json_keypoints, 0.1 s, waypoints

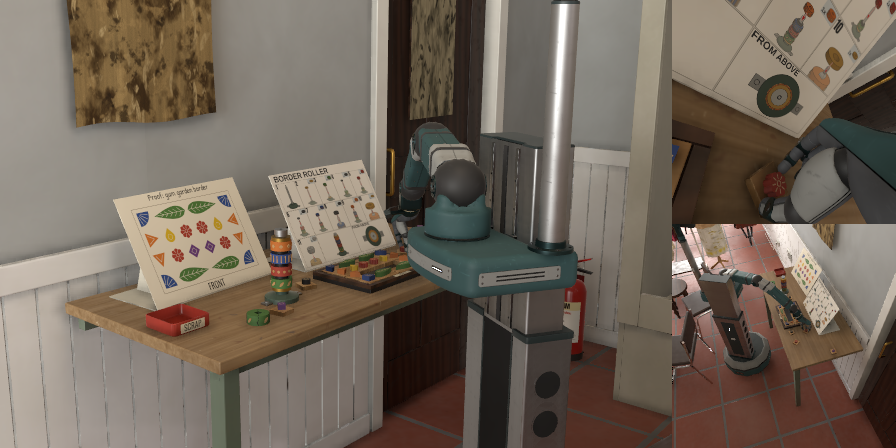R -138 -737 27, -16 1 -99, -6 -100 0, 20, tips 15 22 124, 15 71 125, 6 43 74. Base. Camera 858 1552 674, -31 -92 -23, -95 32 0
{"arm": {"points": [-118.5, -738.6, 145.6, -137.0, -717.5, 27.3, -139.2, -757.4, 27.2], "thumb": [14.8, 22.4, 124.2], "index": [15.4, 71.3, 125.1], "middle": [6.4, 43.5, 74.0]}, "base": [0.0, 0.0, 0.000]}

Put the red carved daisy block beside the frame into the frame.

{"arm": {"points": [-118.5, -738.7, 146.2, -136.9, -720.7, 27.8, -139.3, -754.3, 27.8], "thumb": [14.8, 27.4, 124.2], "index": [15.4, 67.3, 125.1], "middle": [6.6, 43.6, 74.5]}}
